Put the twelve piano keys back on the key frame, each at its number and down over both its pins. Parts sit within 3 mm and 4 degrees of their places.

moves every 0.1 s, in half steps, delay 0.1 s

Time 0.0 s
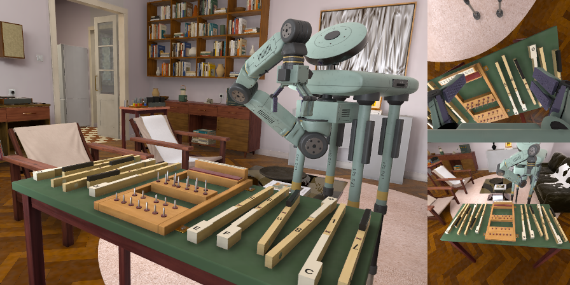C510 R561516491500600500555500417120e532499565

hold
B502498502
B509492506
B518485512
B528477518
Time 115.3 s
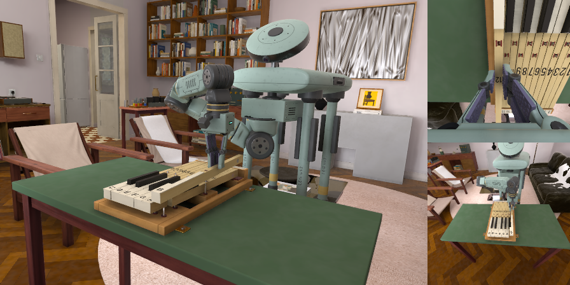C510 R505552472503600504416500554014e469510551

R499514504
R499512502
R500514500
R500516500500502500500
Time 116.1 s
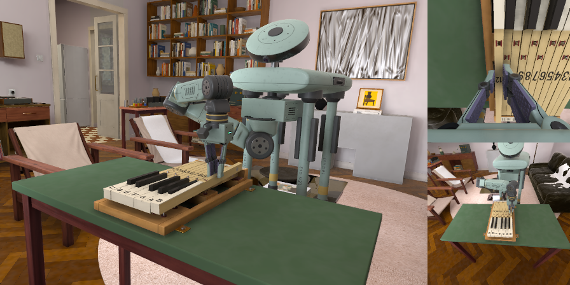C510 R505560472503600504417501555014e468513552

hold
hold
R500502500500500500510
hold
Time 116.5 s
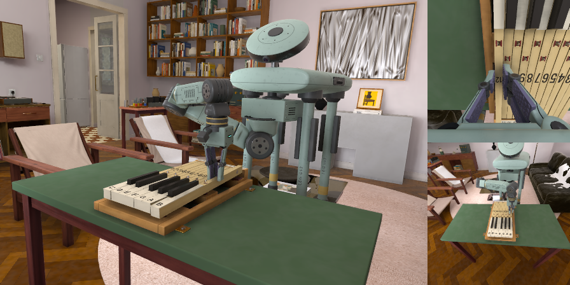C510 R505561472503600504417501555015e467513552

hold
hold
hold
hold
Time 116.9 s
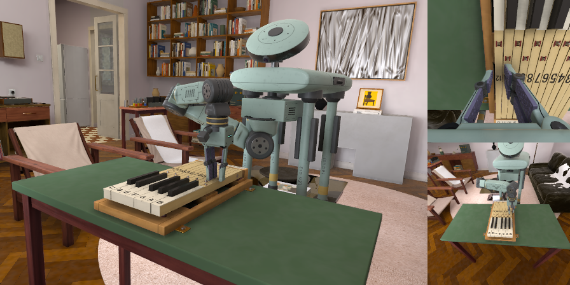C510 R505561472503600503417500555024e468513552

R500498500502500499540
R500490500502500499540
R500472500500500500540
R501450504498500501540
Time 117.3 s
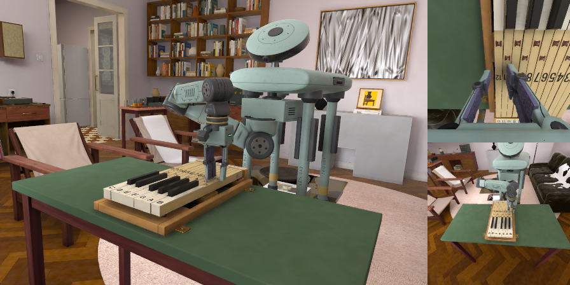C510 R505560472503600504417500555034e468513552

R505430511498500501540
R511414516498500501540
R515404523499500502540
R519404528497500503540
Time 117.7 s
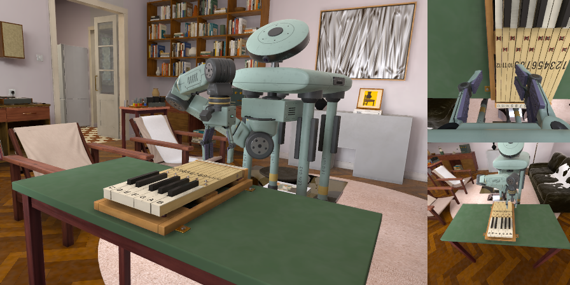C510 R507545475502600502417501555069e470508553

R519416528497500503540
R516434525499500502537
R511456516
R507476508500500500500
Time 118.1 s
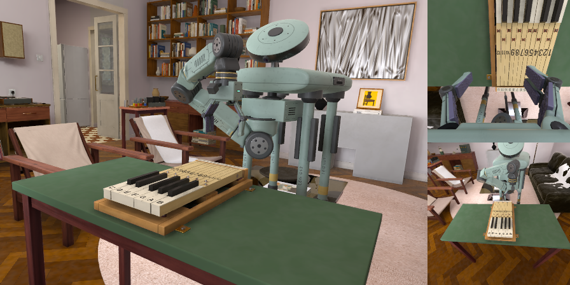C510 R510528480500600500417500555109e476499557

R501490502
hold
R500500500
hold
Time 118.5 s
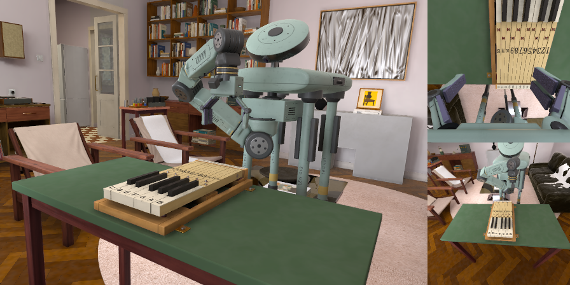C510 R511527480500600500417500555120e476499557

hold
hold
hold
hold
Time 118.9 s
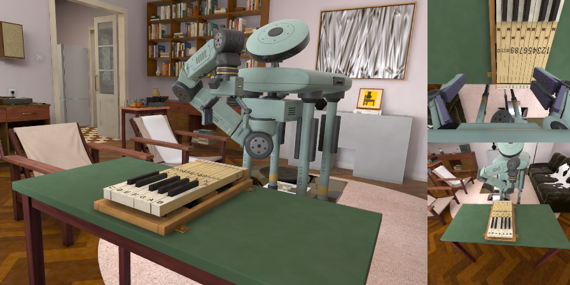C510 R511527480500600500417500555120e476499557

hold
hold
hold
hold
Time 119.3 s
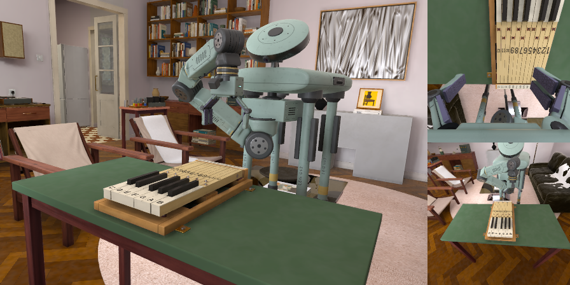C510 R511527480500600500417500555120e476499557

done
